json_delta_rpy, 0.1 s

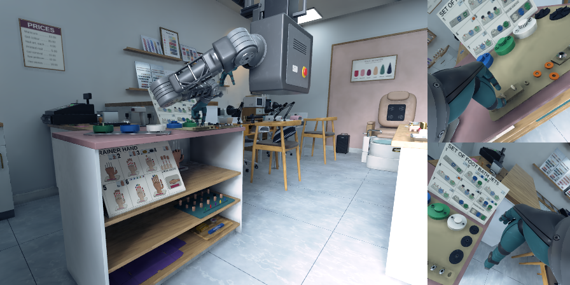R 542 -334 1101, 0 0 -100, 100 0 0, 96, tips 15 -12 123, 21 106 124, 4 106 125, -13 107 122. L 451 40 843, 0 1 -100, -100 9 0, 14, tips 15 -27 125, 15 -67 125, 7 -44 74, -10 -40 66. Base. Camera -437 950 916, 65 -75 -15, -76 -65 0

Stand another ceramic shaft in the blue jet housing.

{}
